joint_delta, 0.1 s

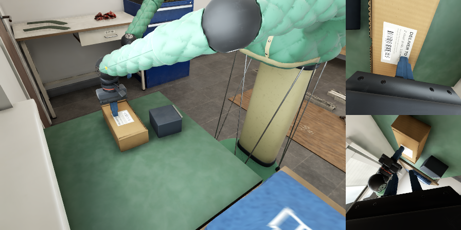R joints 35 80 -63 118 146 -17 -138, 649 -339 933, 49 78 -38, -67 6 -74, 30. L joints 89 1 -117 77 92 -62 -18, 771 -214 829, 3 0 -100, 100 -8 3, 0. Torso joints 749. Base. Camera 974 514 1374, -45 -65 -61, -83 56 1

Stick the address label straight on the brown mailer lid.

R504501498502497500505500 L508525499524497501499500 T497 B500500500
